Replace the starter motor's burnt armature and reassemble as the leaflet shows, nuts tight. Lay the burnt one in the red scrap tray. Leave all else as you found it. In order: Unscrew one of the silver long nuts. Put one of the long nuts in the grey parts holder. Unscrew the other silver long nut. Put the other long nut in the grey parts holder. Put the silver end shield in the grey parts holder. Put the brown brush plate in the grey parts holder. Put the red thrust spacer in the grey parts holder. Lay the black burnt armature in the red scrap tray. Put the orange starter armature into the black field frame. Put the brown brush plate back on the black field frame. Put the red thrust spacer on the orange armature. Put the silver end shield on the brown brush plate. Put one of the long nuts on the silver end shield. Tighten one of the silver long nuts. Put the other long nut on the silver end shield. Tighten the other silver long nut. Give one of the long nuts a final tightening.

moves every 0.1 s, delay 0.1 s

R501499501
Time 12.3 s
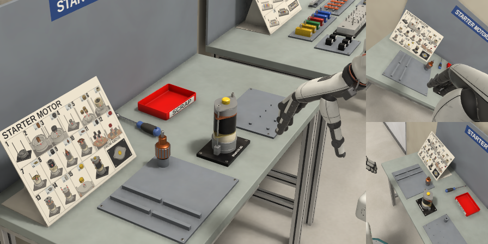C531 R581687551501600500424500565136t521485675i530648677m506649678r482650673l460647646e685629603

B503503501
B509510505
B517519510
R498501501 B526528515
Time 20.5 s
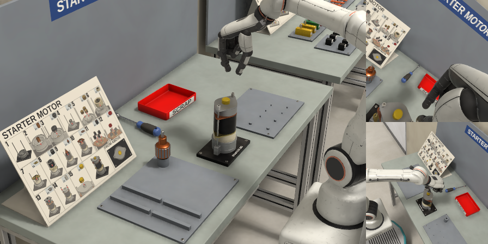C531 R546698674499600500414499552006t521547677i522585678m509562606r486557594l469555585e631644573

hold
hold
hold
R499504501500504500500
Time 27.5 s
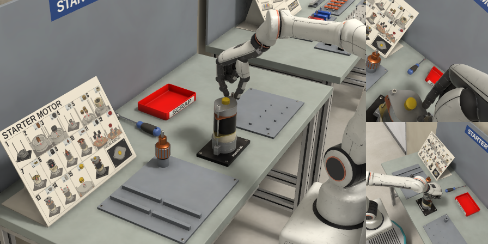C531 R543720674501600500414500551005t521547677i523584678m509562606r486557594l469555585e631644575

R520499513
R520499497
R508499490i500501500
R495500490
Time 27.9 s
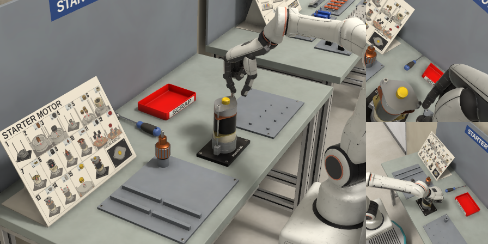C531 R550720678500600500414500551006t521547677i522585678m509562606r486557594l469555585e629644576

R490500490
R490500487
R495500485
R499500487i501494499
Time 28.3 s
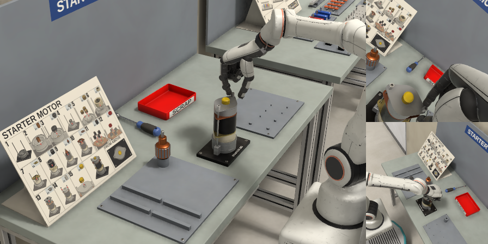C531 R546720674500600500414500551008t521547677i522591679m509562606r486557594l469555585e631644574

R492499497i501494499
R485500508i500495499
R495501520i499500500
R511500524
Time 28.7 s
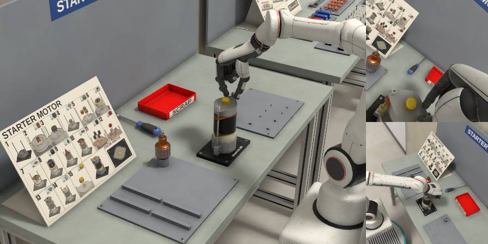C531 R543720674501600500414500551005t521547677i522584678m509562606r486557594l470555585e631644575

R521499513i500502500
R521499498
R508499490i500501500
R494500490
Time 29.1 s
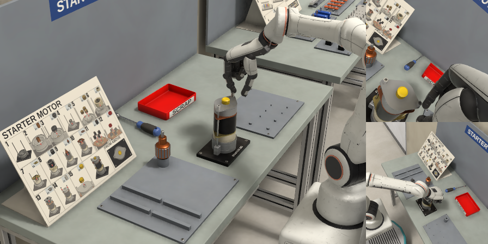C531 R550720677499600500414499551006t521547677i522585678m509562606r486557594l470555585e629644574

R490500490
R490500487
R495500485
R499500487i501494499
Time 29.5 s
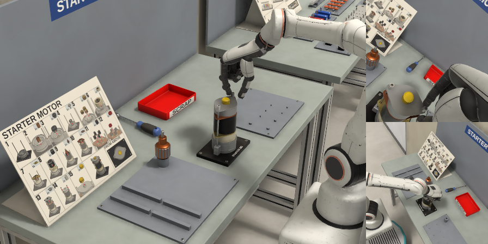C531 R546720673500600500414500551008t521547677i522590679m509562606r486557594l470555585e631645573

R492500497i500494499
R485500508i500495499
R495500520i499500500
R511499525i500501500
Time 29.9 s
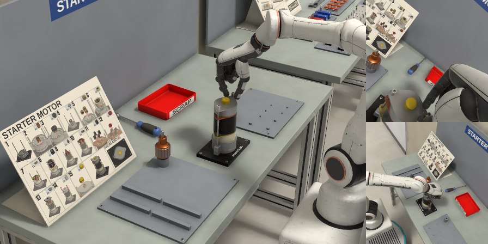C531 R543720674501600500414500551005t521547677i522584678m509562606r486557594l470555585e631644575

R520499513i500502500
R521500497
R509499490
R495499490
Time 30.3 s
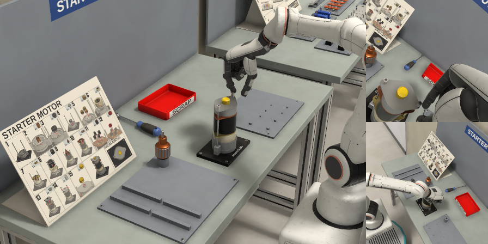C531 R550720677499600500414499551006t521547677i522585678m509562606r486557594l470555585e629644574

R489500490
R490500487
R495501485
R499500487i500494499
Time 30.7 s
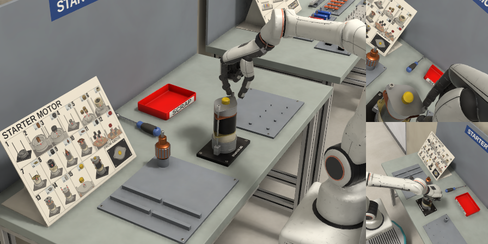C531 R546720673500600500414500551008t521547677i522590679m509562606r486557594l470555585e631645573

R492499496i500494499
R485500508i500495499
R495501520i500499500
R511500525i500501500
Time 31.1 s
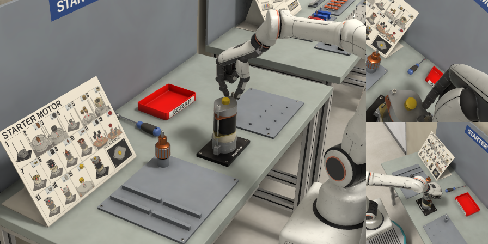C531 R543721675501600500414501551005t521547677i522584678m509562606r486557594l470555585e629644577

R521499513
R521499497i500502500
R508499490
R494499490
